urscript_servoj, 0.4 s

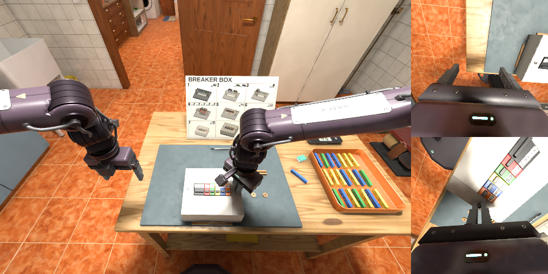R joints 107 30 -120 116 -64 4 -139, 400 -104 105, 0 0 -100, 74 67 0, 8. L joints 127 58 -130 123 -73 11 -30, 401 260 173, 0 0 -100, -1 -100 0, 95. Torso joints 750. Base. Camera 135 2 650, 67 1 -74, 1 -100 0
servoj([1.8687, 0.5160, -2.0937, 2.0201, -1.1219, 0.0725, -2.4261]) # right
rq_move(237) # right
servoj([2.2149, 1.0058, -2.2751, 2.1470, -1.2751, 0.1943, -0.5249]) # left
rq_move(35) # left
set_torso([0.750])
set_base([0.000, 0.000, 0.0000])

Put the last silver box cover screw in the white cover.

servoj([1.8525, 0.5127, -2.1034, 2.0101, -1.1107, 0.0564, -2.4336]) # right
rq_move(255) # right
servoj([2.2143, 1.0050, -2.2753, 2.1458, -1.2747, 0.1946, -0.5255]) # left
